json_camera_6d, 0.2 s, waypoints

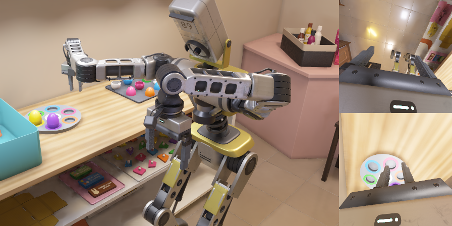R -438 -116 1807, -5 89 46, 99 11 -11, 32. L -7 106 992, -5 88 46, -72 -35 59, 110. Base. Camera 882, 5 -88 -46
{"right": {"position": [-0.438, -0.116, 1.807], "rotation": [0.148, -0.449, 0.881, 0.988, 0.112, -0.108], "gripper": 0.032}, "left": {"position": [-0.007, 0.106, 0.992], "rotation": [-0.688, 0.307, -0.658, -0.724, -0.351, 0.593], "gripper": 0.110}, "base": [0.000, 0.000, 0.000]}

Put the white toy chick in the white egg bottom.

{"right": {"position": [-0.369, -0.122, 1.884], "rotation": [0.140, -0.450, 0.882, 0.989, 0.108, -0.102], "gripper": 0.032}, "left": {"position": [-0.006, 0.107, 0.993], "rotation": [-0.687, 0.307, -0.658, -0.725, -0.351, 0.593], "gripper": 0.110}, "base": [-0.001, 0.000, 0.000]}
